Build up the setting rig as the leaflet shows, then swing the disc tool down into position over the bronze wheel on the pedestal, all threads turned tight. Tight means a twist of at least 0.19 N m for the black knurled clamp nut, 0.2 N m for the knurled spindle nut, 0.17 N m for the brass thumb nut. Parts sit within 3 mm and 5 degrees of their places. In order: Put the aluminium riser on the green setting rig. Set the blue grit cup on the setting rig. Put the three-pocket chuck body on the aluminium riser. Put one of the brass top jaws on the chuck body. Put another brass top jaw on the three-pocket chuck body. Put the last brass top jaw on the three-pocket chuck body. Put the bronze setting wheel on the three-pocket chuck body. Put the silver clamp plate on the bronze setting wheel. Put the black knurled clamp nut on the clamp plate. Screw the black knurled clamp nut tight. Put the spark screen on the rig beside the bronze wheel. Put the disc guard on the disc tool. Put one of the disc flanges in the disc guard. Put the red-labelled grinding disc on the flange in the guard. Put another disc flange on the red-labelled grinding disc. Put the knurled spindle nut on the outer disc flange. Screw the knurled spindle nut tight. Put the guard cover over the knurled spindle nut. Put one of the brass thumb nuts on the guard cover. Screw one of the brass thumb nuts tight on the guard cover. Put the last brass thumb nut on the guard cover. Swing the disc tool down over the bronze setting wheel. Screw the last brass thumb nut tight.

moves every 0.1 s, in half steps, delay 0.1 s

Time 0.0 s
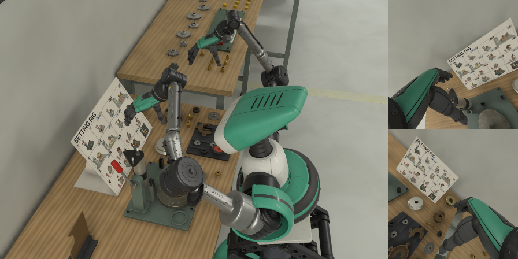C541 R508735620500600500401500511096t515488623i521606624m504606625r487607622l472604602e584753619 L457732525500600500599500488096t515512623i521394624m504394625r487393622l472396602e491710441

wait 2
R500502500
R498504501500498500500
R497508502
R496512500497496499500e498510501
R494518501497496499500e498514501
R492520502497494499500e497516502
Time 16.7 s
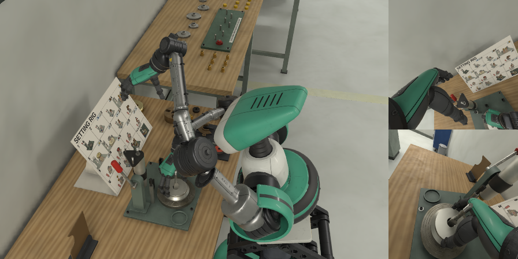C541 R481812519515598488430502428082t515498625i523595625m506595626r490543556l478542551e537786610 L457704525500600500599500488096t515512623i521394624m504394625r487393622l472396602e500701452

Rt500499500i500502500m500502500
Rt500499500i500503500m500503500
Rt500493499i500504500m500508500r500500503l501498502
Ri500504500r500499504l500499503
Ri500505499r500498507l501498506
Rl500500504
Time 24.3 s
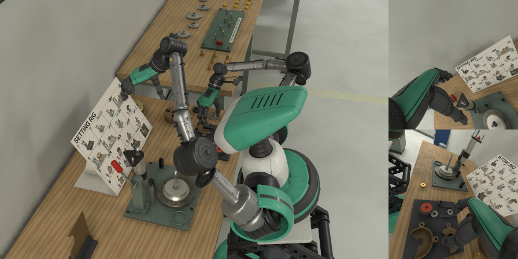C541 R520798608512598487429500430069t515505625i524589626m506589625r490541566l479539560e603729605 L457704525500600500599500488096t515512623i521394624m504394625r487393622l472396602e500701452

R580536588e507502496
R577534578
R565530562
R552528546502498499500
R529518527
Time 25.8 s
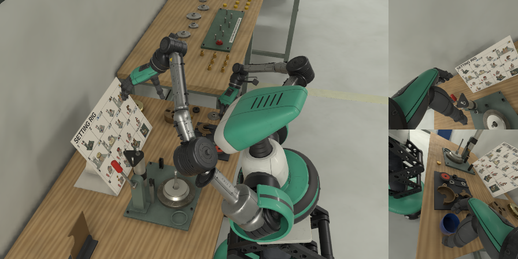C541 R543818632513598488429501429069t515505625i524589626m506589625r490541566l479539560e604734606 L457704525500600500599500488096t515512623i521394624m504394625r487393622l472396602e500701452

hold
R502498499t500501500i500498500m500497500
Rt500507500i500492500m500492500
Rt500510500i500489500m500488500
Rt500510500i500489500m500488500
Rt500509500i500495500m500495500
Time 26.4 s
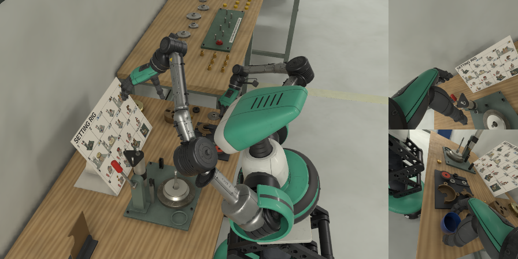C541 R543818632513599488429501429053t515512625i524580626m506580625r490541566l479539560e605734606 L457704525500600500599500488096t515512623i521394624m504394625r487393622l472396602e500701452

Rt500502500i500496500m500496500
Rt500502499
Rt501510498i499493499m500493498r500500498l500500498
Rt501520496i499490498m500491497r500500497
Rt501521496m500491497l501500497
Rt501523496i499488498m500489497r500500497
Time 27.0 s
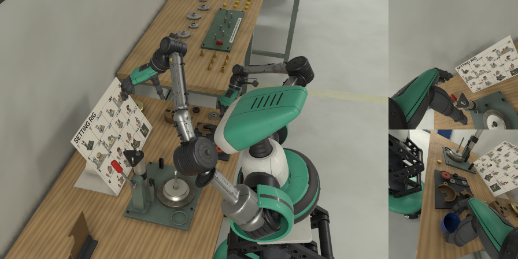C541 R544818632513599488429501429044t515516624i524576625m506575625r490541563l479539557e605734606 L457704525500600500599500488096t515512623i521394624m504394625r487393622l472396602e500701452

Rm500488497r500500497l501501497
R500498500
R500490500m500489497r500500497l500500498
R500482500t502521496i499489498l500500498
R500470500t501520497m500490498r500501497l500500498
R499466498499500498500t501519497i499490498m500491498l500501498
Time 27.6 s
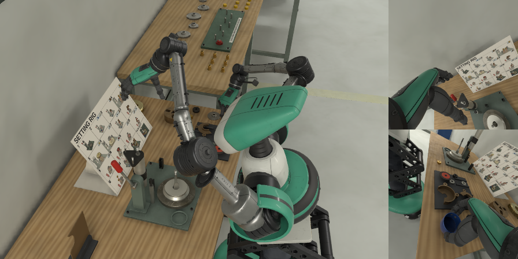C541 R544817632513599488429501429044t515515624i524575625m506574625r490540559l479539554e605734605 L457704525500600500599500488096t515512623i521394624m504394625r487393622l472396602e500701452

R499474498
Rt501518497i499491498r499501498l500501499
Rt501517498l500501499
Ri499492499m500492498r500501499
Rr500501499l500501499
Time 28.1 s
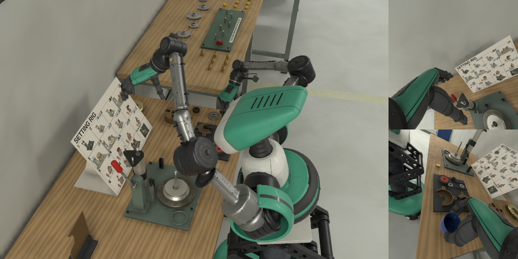C541 R543812632513598488429501429045t515515624i524575625m506574625r490542556l478541552e605733604 L457704525500600500599500488096t515512623i521394624m504394625r487393622l472396602e500701452

R498478497t502519497
R496442493
R486408480t502517498e519486477
R474392466503500501500e526504481
R461394448t501516498e525524488
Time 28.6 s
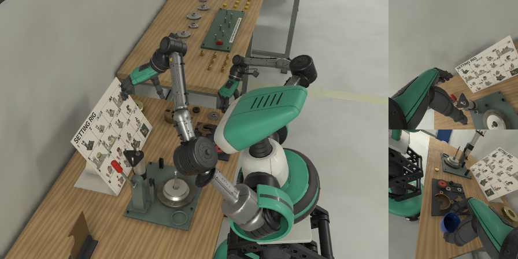C541 R542802630513598488429501429045t516515625i524575626m506575625r490543555l478542551e608731602 L457704525500600500599500488096t515512623i521394624m504394625r487393622l472396602e500701452

R451404434e519532496
R444420422t501515498i499492499m500493498e505528504
R438432411e496530514
R438444404499500503500
R440452398i499493499
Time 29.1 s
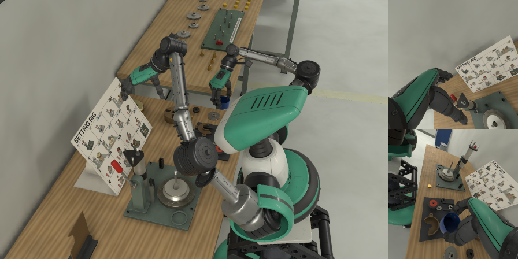C541 R529779613513599489429502429045t516515625i524575626m506574625r490543555l478542551e611737601 L457704525500600500599500488096t515512623i521394624m504394625r487393622l472396602e500701452

R441462393t500514498
R439470389
R441478389499500503500
R443482388
R445486384
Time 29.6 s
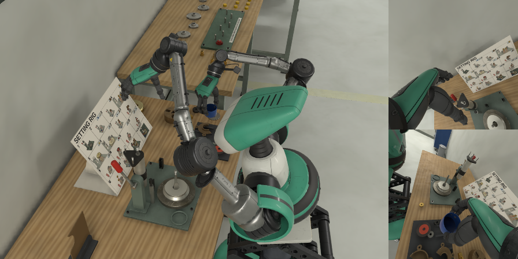C541 R512769584511599490430501429045t516515625i524575626m506575625r490543555l478542551e601737609 L457704525500600500599500488096t515512623i521394624m504394625r487393622l472396602e500701452

R447490383
R451496381499500503500
R452502380
R456506382498500504500
R461508391
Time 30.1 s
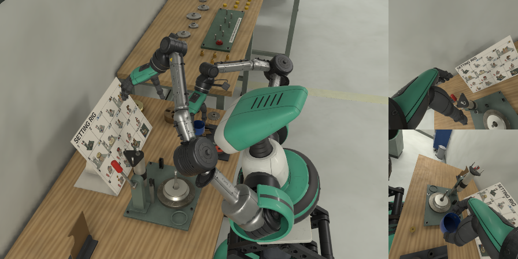C541 R501768557511599491430502429045t515515625i524575626m506575625r490543555l478542551e581740619 L458704525500600500599500488096t515512623i521394624m504394625r487393622l472396602e500701452

R464510396498500504500e324606506
R464514389e321590477
R467520381499500503500e329570450
R471530376499500503500
R475540379
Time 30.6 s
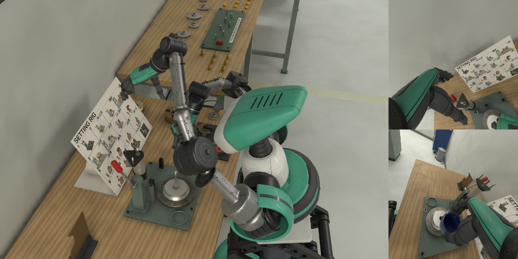C541 R490772526510599491430500428045t515515625i524575626m506575625r490543555l478542551e530766614 L457704525500600500599500488096t515512623i521394624m504394625r487393622l472396602e500700452

R479550383499500503500
R482560388
R486574398
R490588409499500503500
R494600430
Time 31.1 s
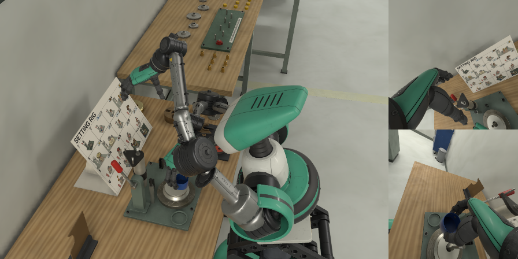C541 R486785500509599491430500428045t515515625i524575626m506575625r490543555l478542551e512772598 L457704525500600500599500488096t515512623i521394624m504394625r487393622l472396602e500701452

R498604448
R498598469
R498582485
R500548496
hold
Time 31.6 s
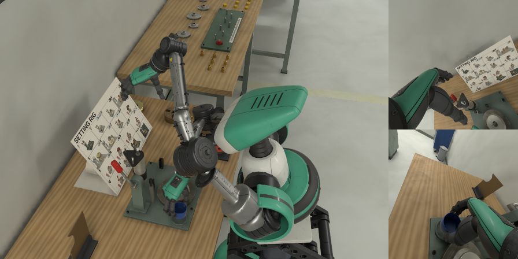C541 R485808488508599491431499428045t515515625i524575626m506575625r490543555l478542551e511784591 L457704525500600500599500488096t515512623i521394624m504394625r487393622l472396602e500701452

R501502502
hold
hold
hold
R501504497522500502500
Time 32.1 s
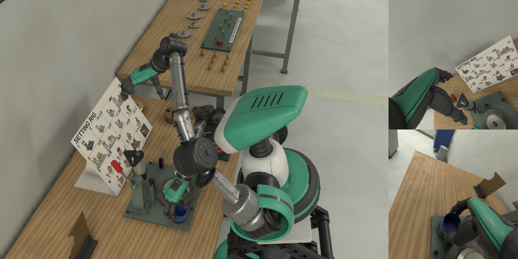C541 R485811488507599491431499428045t515515625i524575626m506575625r490543555l478542551e512785591 L457704525500600500599500488096t515512623i521394624m504394625r487393622l472396602e500701452

R500510496540500505500e444472447
R500512496533500506500
R499514498515500503500
R502510496502500499500
R502506492495500499500
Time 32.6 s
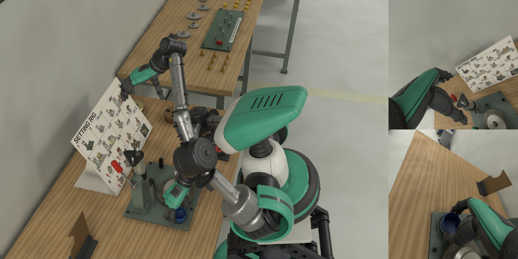C541 R485814488505599511430511429045t515515625i524575626m506575625r490543555l478542551e504782584 L457704525500600500599500488096t515512623i521394624m504394625r487393622l472396602e500701452

R501504497487500498500
R499508505480500497500
R500510512476500498500t503515498
R500510512476500498500
R499508507486500499500t503517498
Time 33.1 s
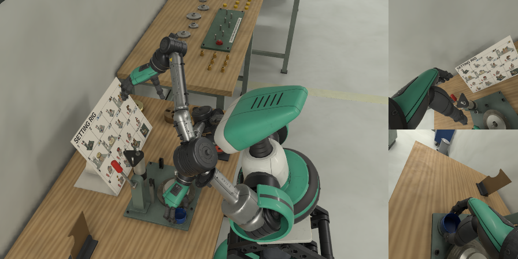C541 R485816488507600496431502428045t515514625i524575626m506574625r490543555l478542551e510785589 L457704525500600500599500488096t515512623i521394624m504394625r487393622l472396602e500701452

hold
Rt501518497i499491498m499492498
R502504499500500500500t500519497
hold
Rt500509499i499496500m500496499
R500504500t501500500i500500501m501500500
Rt501499500i500501500m501501500
